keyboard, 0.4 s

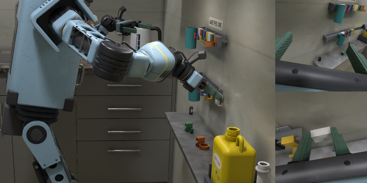R 281 360 1351, 81 58 6, 8 -1 -100, 39. L 24 203 1989, 81 7 -59, -59 9 -80, 110. Base. Camera 572, 0 25 97, 100 -2 0

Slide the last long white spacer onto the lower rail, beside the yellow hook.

R> a1 f1 w14 x10
